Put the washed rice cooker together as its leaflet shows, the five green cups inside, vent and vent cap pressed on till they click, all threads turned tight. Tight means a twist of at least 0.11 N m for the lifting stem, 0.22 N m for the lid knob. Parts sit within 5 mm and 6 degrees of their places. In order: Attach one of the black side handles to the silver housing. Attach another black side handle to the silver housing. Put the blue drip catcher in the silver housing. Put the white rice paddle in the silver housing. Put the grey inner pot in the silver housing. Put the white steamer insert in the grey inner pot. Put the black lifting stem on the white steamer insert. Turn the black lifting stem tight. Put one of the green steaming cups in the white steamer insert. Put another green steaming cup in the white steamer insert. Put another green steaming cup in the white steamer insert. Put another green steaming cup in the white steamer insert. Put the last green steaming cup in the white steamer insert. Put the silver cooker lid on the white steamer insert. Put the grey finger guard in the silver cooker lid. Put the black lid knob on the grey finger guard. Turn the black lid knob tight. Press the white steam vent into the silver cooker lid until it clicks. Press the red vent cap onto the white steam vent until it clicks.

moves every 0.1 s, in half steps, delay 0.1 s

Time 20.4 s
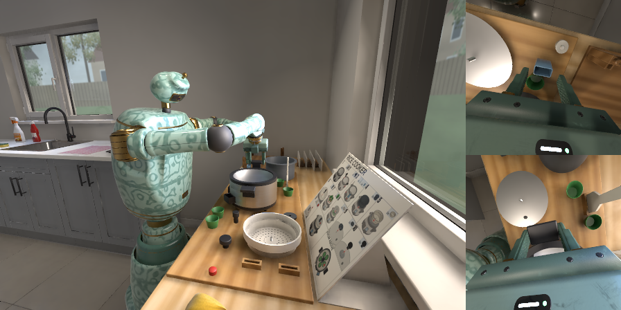C513 R524571501509594533597499476055e484523420 L519588574500600500525500597058e460528616

R499520499
hold
hold
hold
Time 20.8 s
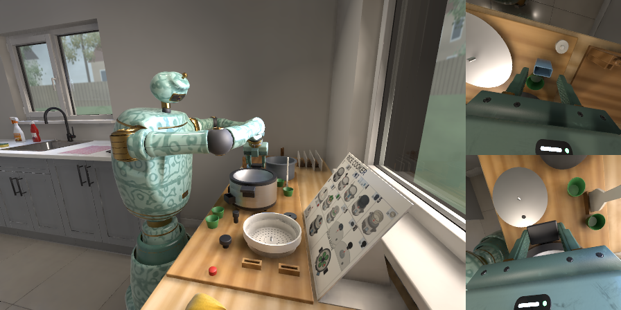C513 R524575500509594532597499476055e484525420 L519588574500600500525500597058e460528616

R500518500
R500534500
R497526500
hold
